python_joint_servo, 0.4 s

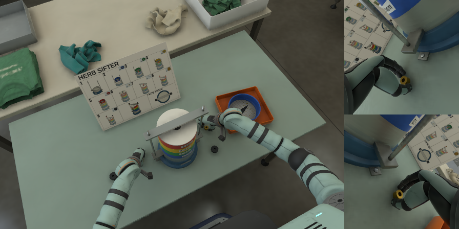R joints 37 31 -30 79 59 -65 17, 568 -169 12, 0 0 -100, 86 51 0, 27, tips 13 21 104, 18 60 105, 3 61 105. L joints 44 42 -50 84 60 -54 31, 556 169 12, 0 0 -100, -87 50 0, 26, tips 13 -22 104, 17 -60 105, 4 -62 105. Torso joints 257. Base. Camera 194 154 1062, 43 -18 -89, -43 -90 -3
right.servo_j([0.648, 0.533, -0.526, 1.387, 1.030, -1.136, 0.302])
right.gripper.move(0.027)
right.move_thumb(0.013, 0.021, 0.104)
right.move_index(0.018, 0.060, 0.105)
right.move_middle(0.003, 0.061, 0.105)
left.servo_j([0.767, 0.731, -0.865, 1.463, 1.054, -0.950, 0.536])
left.gripper.move(0.026)
left.move_thumb(0.013, -0.022, 0.104)
left.move_index(0.017, -0.060, 0.105)
left.move_middle(0.004, -0.062, 0.105)
torso.move(0.257)
base.move(0.000, 0.000, 0.000)

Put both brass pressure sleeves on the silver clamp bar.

right.servo_j([0.649, 0.530, -0.526, 1.381, 1.028, -1.129, 0.298])
right.gripper.move(0.031)
right.move_thumb(0.013, 0.019, 0.104)
right.move_index(0.018, 0.061, 0.105)
left.servo_j([0.767, 0.728, -0.865, 1.456, 1.052, -0.946, 0.532])
left.gripper.move(0.029)
left.move_thumb(0.013, -0.021, 0.105)
left.move_index(0.017, -0.058, 0.105)
left.move_middle(0.004, -0.059, 0.105)
